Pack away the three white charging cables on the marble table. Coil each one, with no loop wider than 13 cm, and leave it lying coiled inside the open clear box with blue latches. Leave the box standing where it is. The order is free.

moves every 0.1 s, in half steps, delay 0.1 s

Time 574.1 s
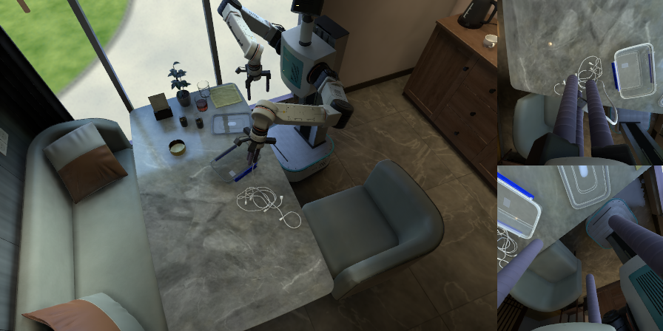C556 R498786550500600500449500586116e467720644 L491766424474593475438504579017e590748475

L460394476475506526500
L460390476476506528500e481486508
L462388478476506528500e481488508
L467388489475506526500e486484509
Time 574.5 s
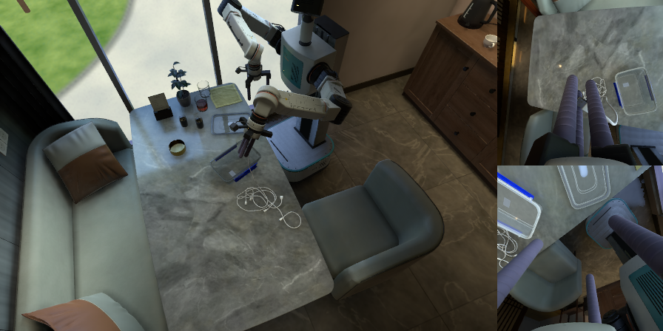C556 R498786551500600500449500586116e467720644 L482744418457582462441507580017e587743477

L475386506477508526500e494482510
L484386522481508525500e500482508
L493386530483508522500e502482510
L496386538484510522500e502480510
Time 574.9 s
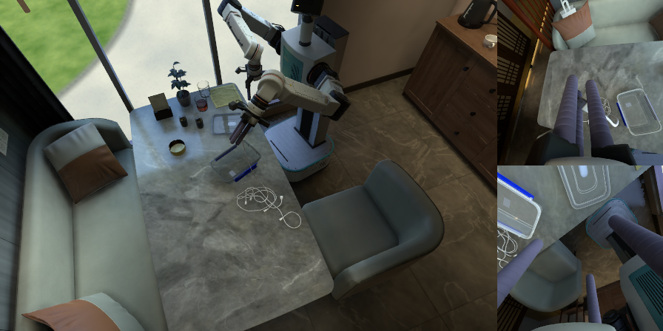C556 R498786551500600500449500586116e467720644 L476720418440565453444509582017e585739479

L495390540484510522500e500480510
L495388540485508524500e499478513
L497388540487508523500e495478513
L497388542487510523500e491478514
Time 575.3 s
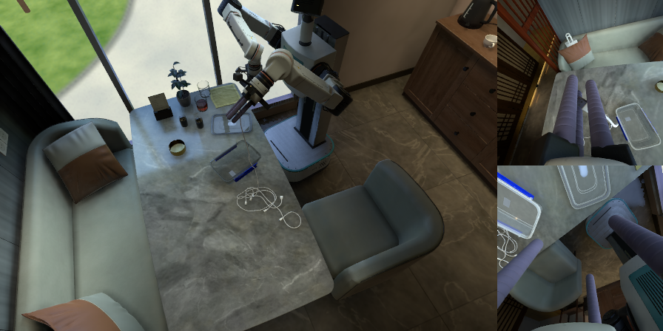C556 R498786551500600500449500586116e467720644 L475696425427548451448509585017e586734482

L497390542486510522500e491480516
L498402537488508521500e489478515
L499416533492506518500e491482514
L501442522492504512500e492490508
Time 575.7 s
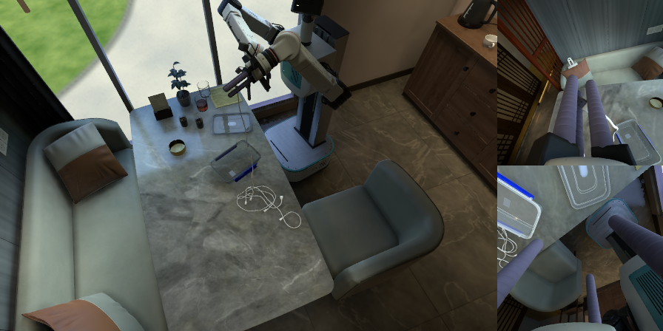C556 R498786551500600500449500586116e467720644 L474672434418531453453509588017e585728485

L499466515495502507500
L500486508499502504500
hold
hold
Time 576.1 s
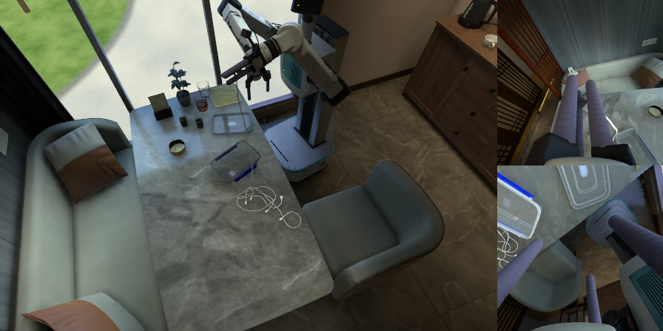C556 R498786551500600500449500586116e467720644 L474664436415524454454509589017e584727487

hold
hold
hold
hold
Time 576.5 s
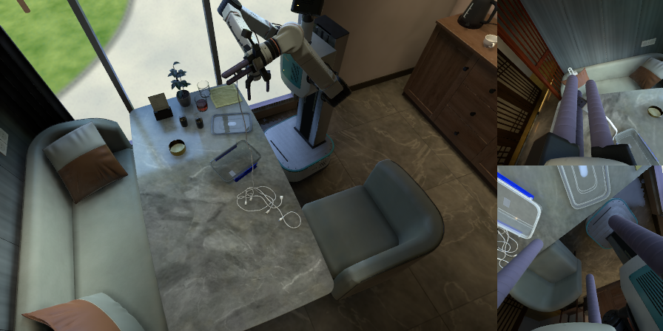C556 R498786551500600500449500586116e467720644 L474664436415524454455509589017e584727487

hold
L501498506
hold
hold
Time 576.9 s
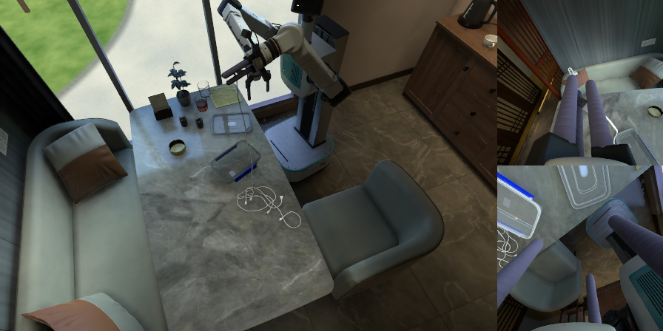C556 R498786551500600500449500586116e467720644 L474664437415524454455509589017e584727487

hold
hold
hold
hold
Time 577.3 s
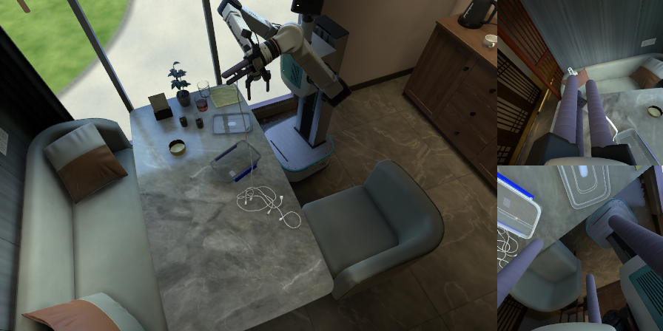C556 R498786551500600500449500586116e467720644 L474664437415524454455509589017e584727487

hold
R501496504 L501496504
R501490504e500494498 L501490504e494492501
R501480504e499484496 L501478506e496482501
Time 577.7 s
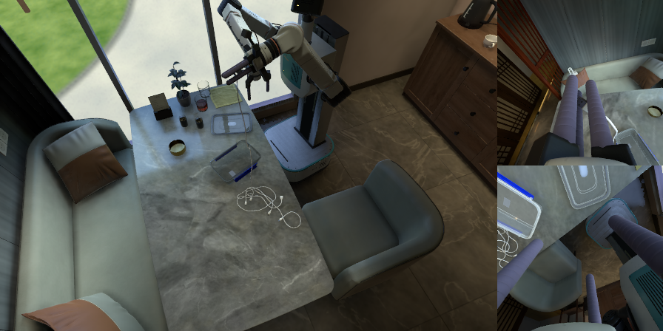C556 R498785551500600500449500586116e467720644 L474664437415524454455509589017e584727487

R501468504e499472496 L503466505e496470501
R501460504e499464496 L503458505e494462501
R500452502e501458496 L501450506e491454504
R500446502e503456497 L501446504e489450507
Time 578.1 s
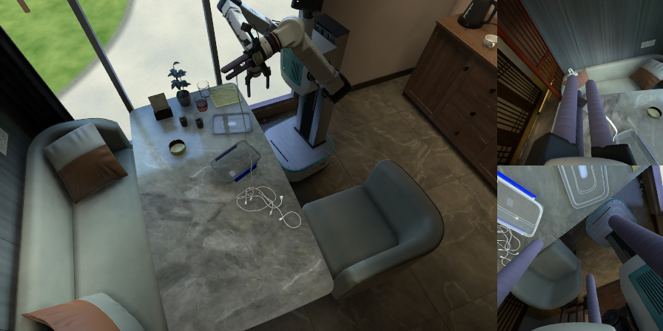C556 R498779551500600500449500586116e467714644 L474658437415524454455509589017e584720487

R501452504e502460498 L501450504e491456504
R503458503e499462496 L501456504e494460501
R502460502e499462496 L501458504e496462499
R500458502e499462496 L503456503e496460501
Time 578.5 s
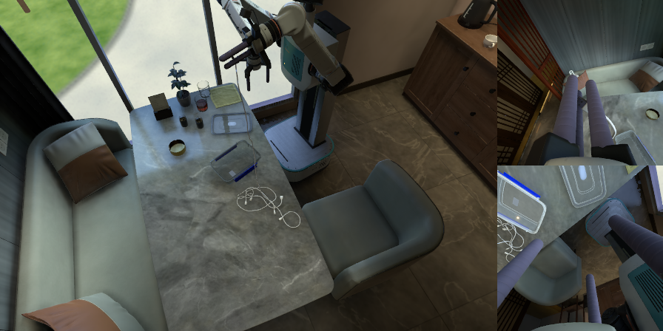C556 R498768551500600500449500586116e468704644 L474647437415524454455509589017e583710488

R501460504e499464496 L503460503e498462498
R501460504e499462496 L501458506e496462501
R501460504e499462496 L501458506e496462499
R501460504e499462496 L501458506e496460499
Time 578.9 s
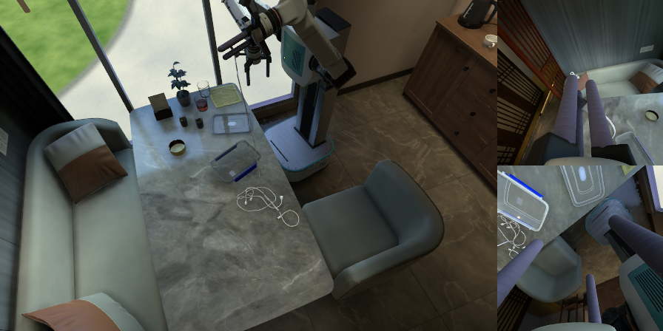C556 R498760551500600500449500586116e468695644 L474638436415524454455509589017e583701488

R501458504e499462496 L501458504e496460499
R501458504e499462496 L501458504e496460499
R501458504e499462496 L501456506e494460501
R501460504e499462496 L501458506e496462501
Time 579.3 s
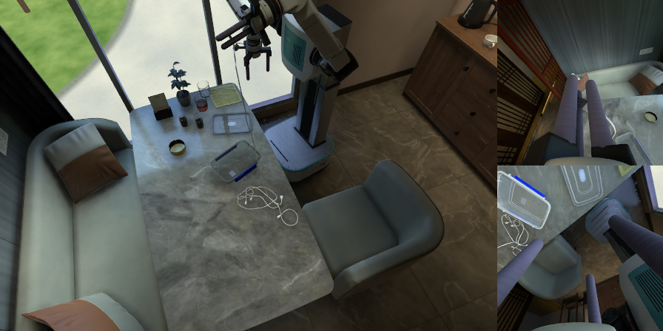C556 R498751551500600500449500586116e467686644 L474629436415524454455509589017e583692488

R501458504e499462496 L501456506e494460501
R501458504e499462496 L503456505e496460499
R500460502e499462496 L503458505e496462499
R500466502e499464494 L501464504e499466496
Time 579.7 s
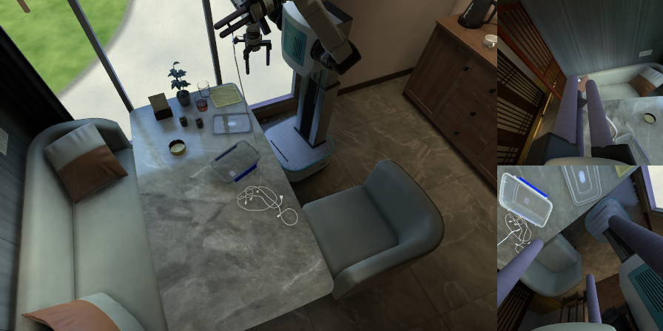C556 R498742551500600500449500586116e467677644 L474620437415524454455509589017e583683488

R501474504e495470495 L501474504e503472493
R501484504e497482495 L501484506e501484494
hold
hold
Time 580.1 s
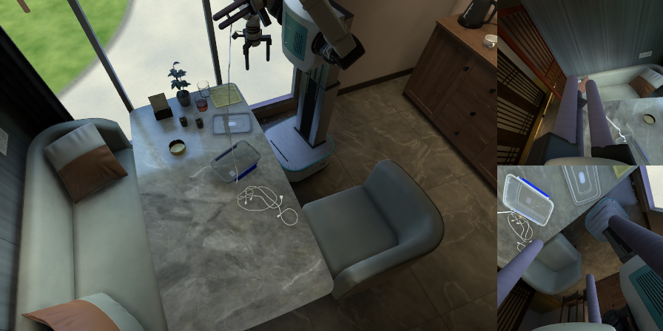C556 R498736551500600500449500586116e467670644 L474615437415524454455509589017e584677486

hold
hold
hold
hold
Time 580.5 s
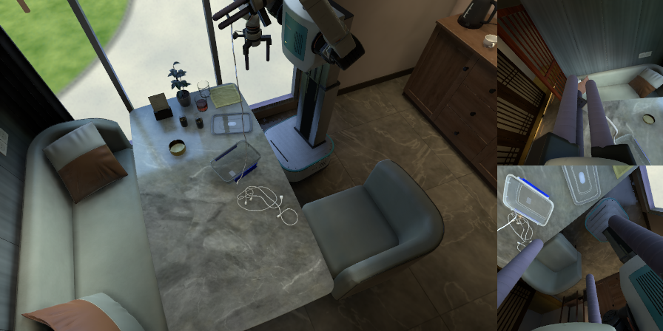C556 R498736550500600500449500586116e467670644 L474615437415524454455509589017e584677487

hold
hold
hold
hold
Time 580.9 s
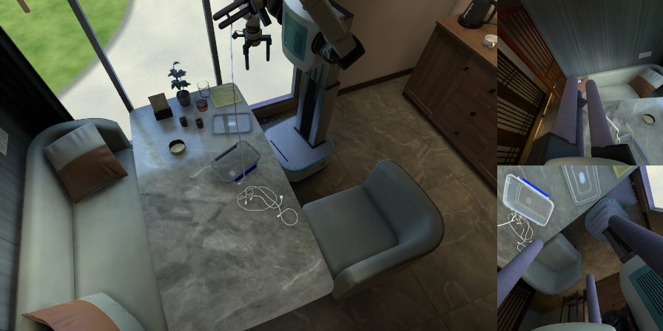C556 R498736550500600500449500586116e467670644 L474615437415524454455509589017e584677487

hold
hold
hold
hold
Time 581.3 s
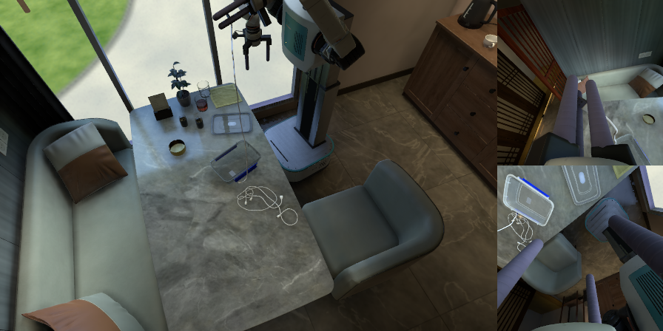C556 R498736550500600500449500586116e467670644 L474615437415524454455509589017e584677487

hold
hold
hold
hold
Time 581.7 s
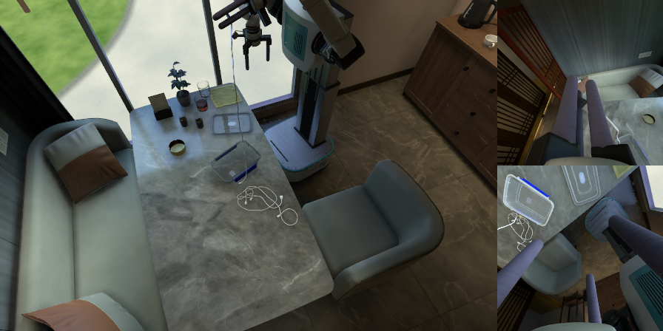C556 R498736550500600500449500586116e467670644 L474615437415524454455509589017e584677487

hold
hold
hold
hold
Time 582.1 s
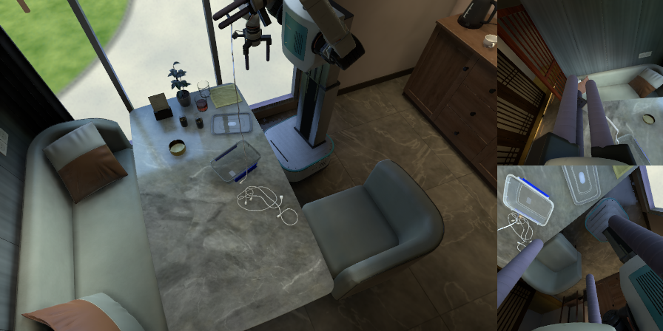C556 R498736550500600500449500586116e467670644 L474615437415524454455509589017e584677487

hold
hold
hold
hold
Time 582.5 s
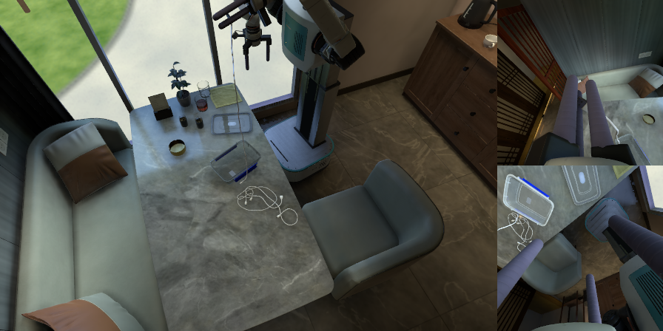C556 R498736550500600500449500586116e467670644 L474615437415524454455509589017e584677487

hold
hold
hold
hold
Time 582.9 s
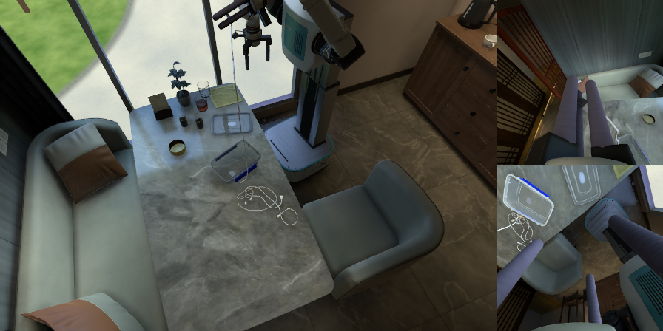C556 R498736550500600500449500586116e467670644 L474615437415524454455509589017e584677487

L506498507502502500500
L511498512504508501500
L519498518511518504500
L528500524516528507500
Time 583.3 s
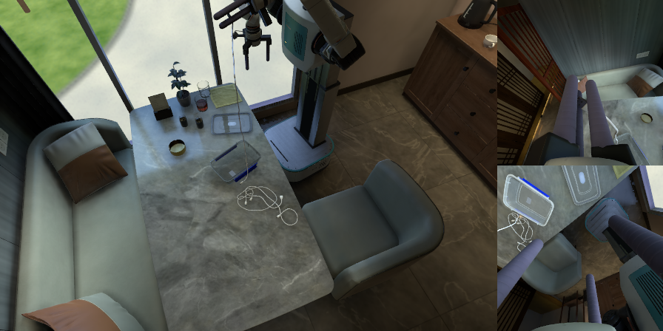C556 R497736551500600500449500586116e467670644 L475615437413525457457507590017e585678486

L535498529519536510500
L541496534520540514500
L541494538520542516500
L541492538519542518500
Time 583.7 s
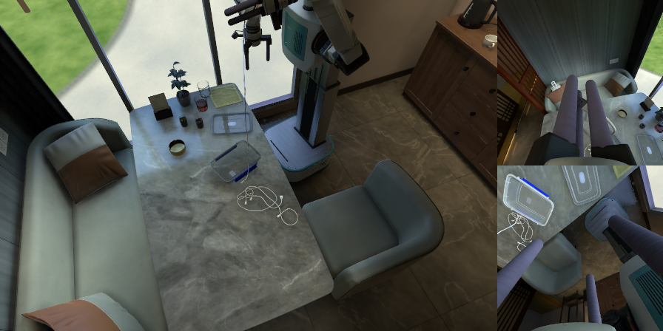C556 R498736550500600500449500586116e467670644 L482615443404522482480492598017e590682483

L543492537519540520500
L544492539521540520500e505542478
L545494543523542513500
L543498546524544505500
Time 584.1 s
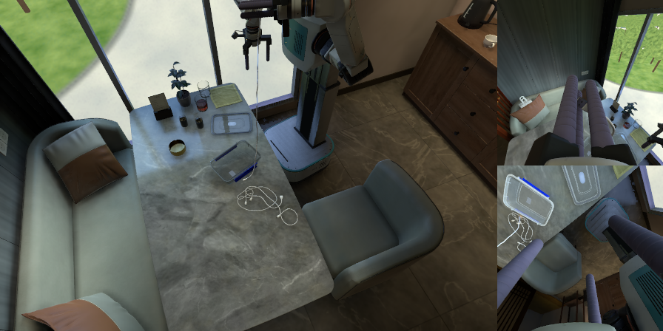C556 R498736551500600500449500586116e467670644 L491614450401508514512477597017e594691478

L543498552526546498500
L543498556529550493500
L543498556532550495500
L545498553532548497500
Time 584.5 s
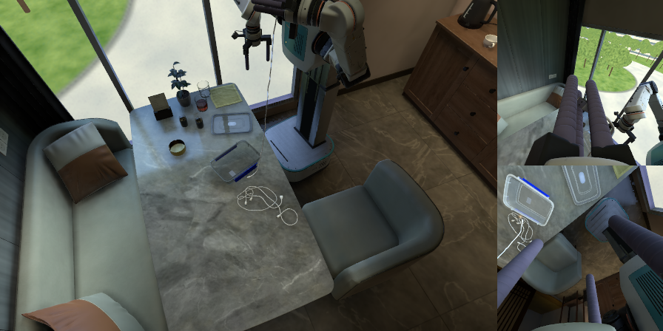C556 R498736550500600500449500586116e467670644 L501614459412501547542458580017e591692477

L546498547536546498500
L545498543542544497500
L537502537549540483500
L525510529554534465500
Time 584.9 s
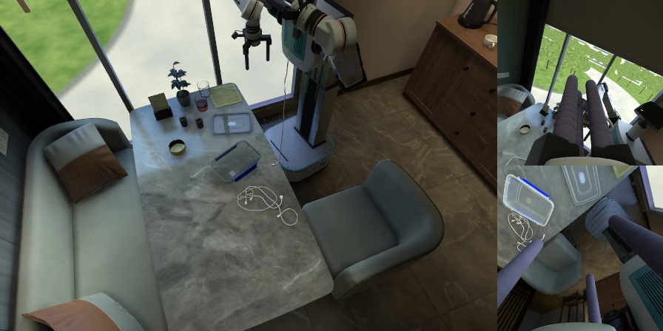C556 R498736551500600500449500586116e467670644 L510613469432485571563439548017e591698475

L513516520556530448500
L505522513557526436500
L502524510554524430500
L502524508552522429500
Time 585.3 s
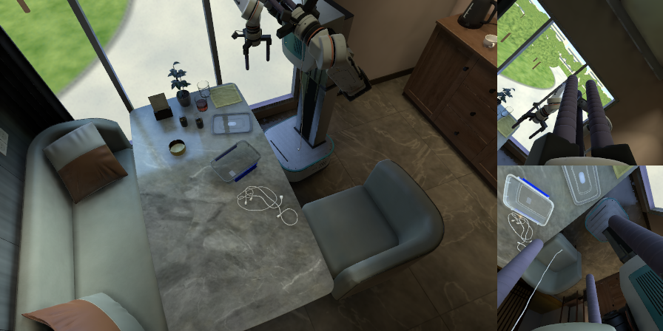C556 R498736551500600500449500586116e467670644 L514617472441475577540408501017e596705472

L504524507552522429500
L504522509552522431500
L504522509552522431500
L506520509552522431500
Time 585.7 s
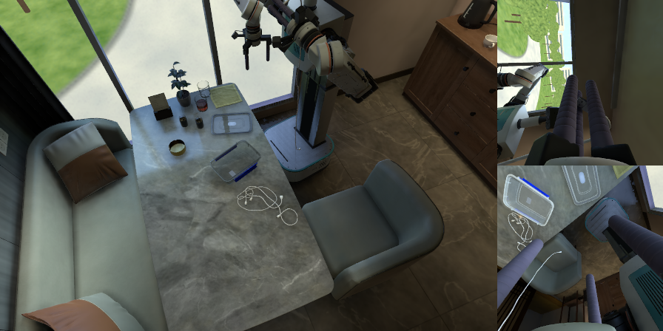C556 R498736551500600500449500586116e467670644 L514623473441476577485409460017e603707472

L507518511550522431500
L507518511550522431500
L506516509550522431500
L506516509550522431500
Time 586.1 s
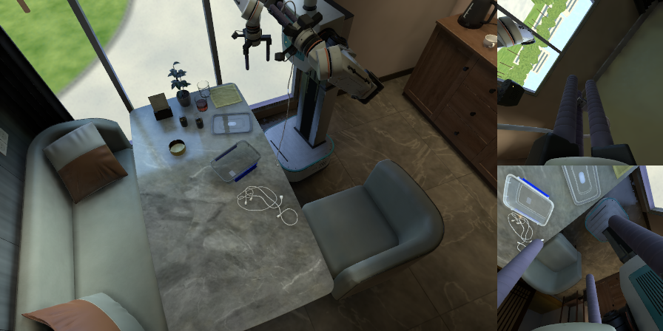C556 R498736551500600500449500586116e467670644 L515628474442476578438452438017e608708472

L506514509550520433500
L506512507548520434500
L506512507548520434500
L506512507548520434500
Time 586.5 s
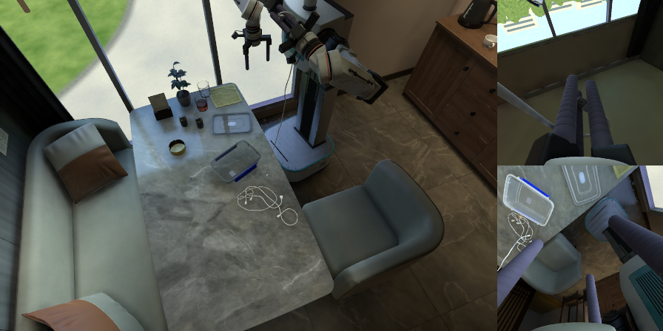C556 R498736550500600500449500586116e467670644 L516631475442476578419514443017e613709473

L505510505549520436500e504510499
L503508505549522436500
L503510503550522433500
L503510503548520434500
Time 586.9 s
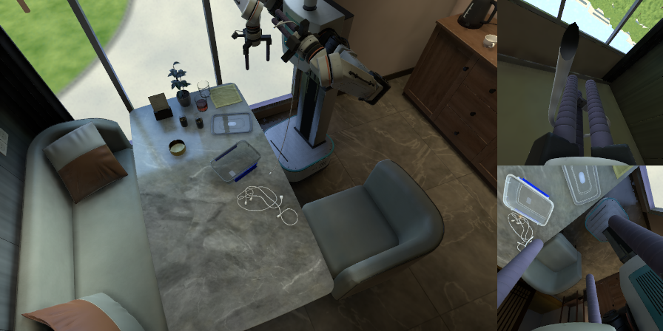C556 R498736551500600500449500586116e467670644 L517634475442476578434570472017e615711473

L503510503549520436500
L501510504549520436500
L500510502549520436500
L498510502548520434500
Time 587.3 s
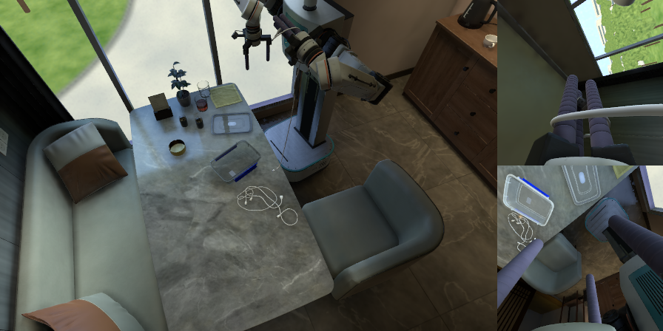C556 R498736551500600500449500586116e467670644 L517637474442475577476596512017e617711473

L498512502550520433500
L496512501550520433500
L498512500549522436500
L498514500549522436500
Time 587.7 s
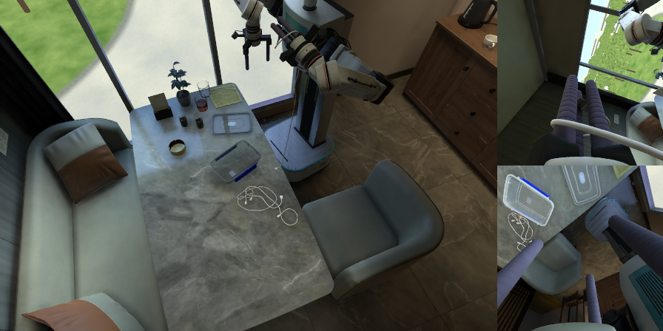C556 R498736551500600500449500586116e467670644 L516640474441475577528583548017e619711474

L496516499547520434500
L496516501545518434500
L495520505531512436500
L493530506510506436500e482480500
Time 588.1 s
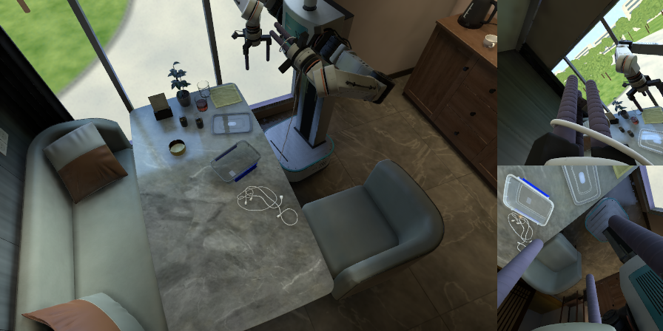C556 R498736550500600500449500586116e467670644 L515644473441477577568537563017e620711474

L495534507483500442500e467462501
L495538507454496453500
L497536507435496459500
L499536504430496465500
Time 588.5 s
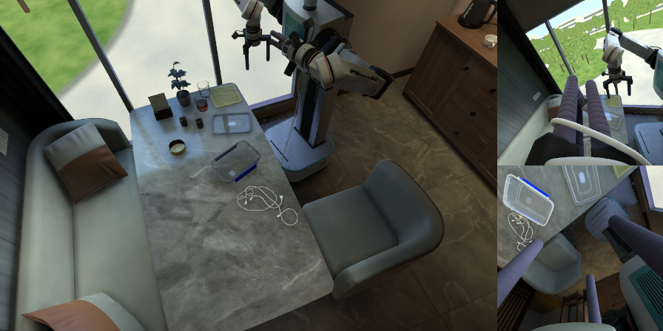C556 R498736550500600500449500586116e467670644 L514652473438511578578512561017e615703475

L502534502429498467500
L507534496427502467500
R503498503 L508534492424504464500
L510534490421506460500e464434541
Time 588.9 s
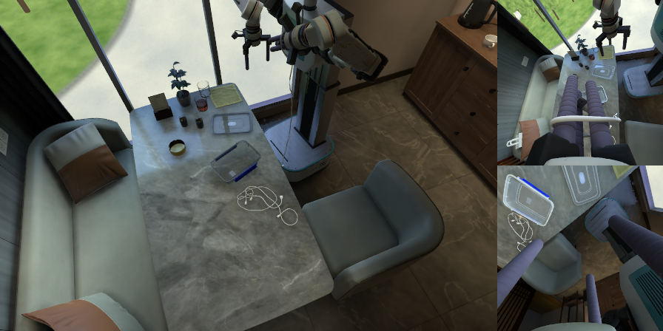C556 R498736551500600500449500586116e467670644 L515660472447563557582522553017e606686481

L511530487420510463500e472440539
L511526487424520464500e485440544
L516520488431532468500e495448542
L515512495448550477500e497472523
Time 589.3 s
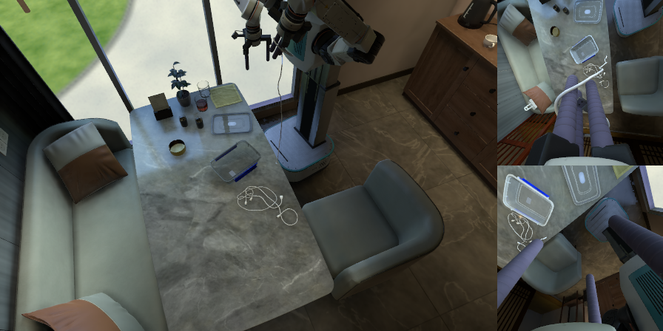C556 R498736551500600500449500586116e467670644 L517667468472595512592523531017e601672490

L514506497463564482500
L510504498475570487500
L507502503483574489500
L506498507488578491500
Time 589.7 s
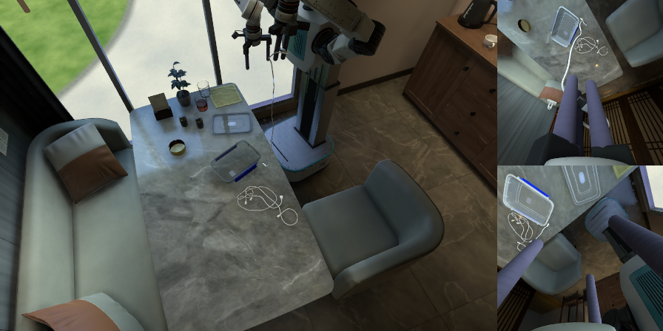C556 R498736551500600500449500586116e467670644 L519669466485598490597512481017e602669493

L506496509490578492500
L508498506490576492500
L507498505490576492500
L506498501490578492500
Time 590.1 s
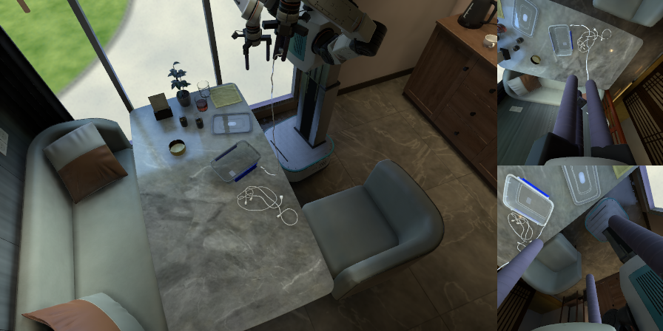C556 R498736551500600500449500586116e467670644 L521670467486598490571503429017e603669493

L506498499488578492500
L506498499488578491500
L504498501488578491500
L504496501488576492500
